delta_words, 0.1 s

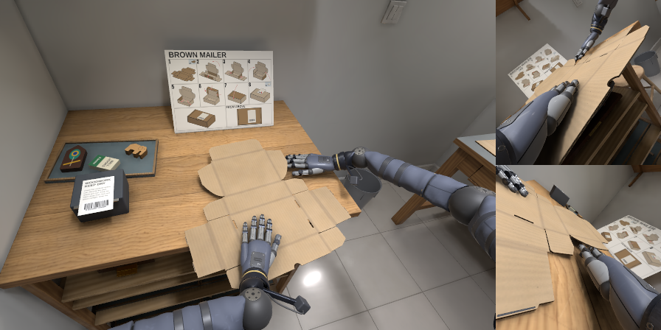R 272 649 605, -33 94 7, -92 -34 19, 29, tips 55 104 74, 27 143 97, 4 153 102, -17 145 98, -39 121 88. L 104 659 302, 5 92 39, -12 39 -91, 32, tips 55 -104 74, 28 -145 95, 5 -155 99, -17 -146 95, -40 -123 85. Base. Camera 1437, 8 70 71, 99 -11 0

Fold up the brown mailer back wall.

R left 2 away 2 cw 1 open 1t500500500i500501499m500500500r499500500l499502497 L left 15 down 5 away 8 tipnear 2 cw 2 close 15t500500500i498504504m498505505r499499497l500500500 B500500500
